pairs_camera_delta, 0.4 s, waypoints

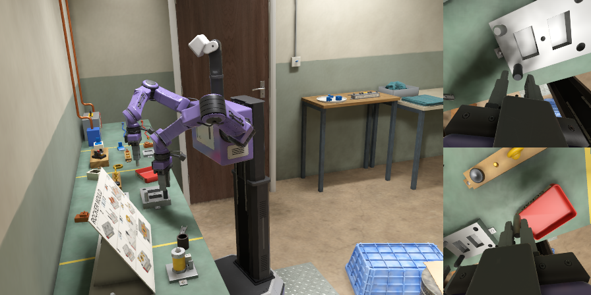R -413 46 1923, 4 95 30, -1 -30 95, 15. L -245 166 1699, 4 96 29, 27 -29 92, 32. Base. Camera 755, -4 -95 -31

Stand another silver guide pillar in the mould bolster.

R: position x=+32 y=+37 z=-83 rotation rx=+0.2 ry=+0.1 rz=+0.0 grip=-15 | L: position x=+5 y=-50 z=-58 rotation rx=+0.7 ry=+16.1 rz=+4.6 | base forward=+0 left=+0 turn_left=+0.0
